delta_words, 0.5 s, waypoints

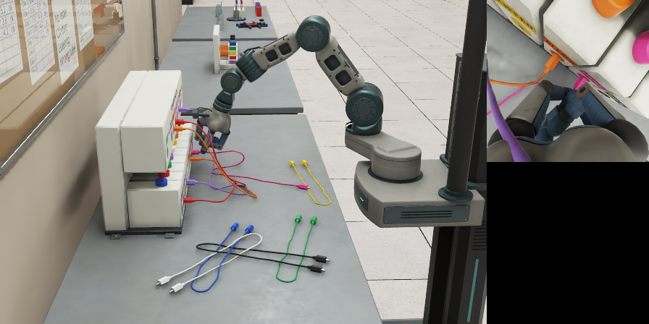R -136 735 1946, -38 92 3, 7 0 100, 0, tips 0 5 148, -23 0 94, 0 21 156, 16 0 121. Base. Camera 789, 0 37 93, 100 1 0

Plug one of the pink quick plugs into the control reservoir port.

R right 3 away 1 tipaway 0t500500499i499500504m500485493r509500483 B500500500
